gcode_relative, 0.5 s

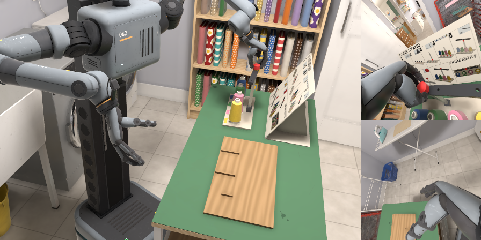R 456 -288 292, 63 63 -45, 26 -72 -64, 96, tips 17 -13 122, 29 106 123, 6 107 125, -18 107 121. L 364 507 254, 1 1 -100, -61 -79 -1, 22, tips 17 -28 123, 25 -68 124, 6 -65 124, -13 -42 57. Base. Camera 1055 -881 916, -53 66 -54, 76 65 4

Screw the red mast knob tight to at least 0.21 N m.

T2 G91 G1 X0.5 Y0.2 Z1.3 A0.4 B0.7 C-13.7 S27.0
T2 M100 (thumb) -0.5 17.8 5.1
T2 M100 (index) 1.0 -10.9 2.2
T2 M100 (middle) 0.0 -9.1 2.2
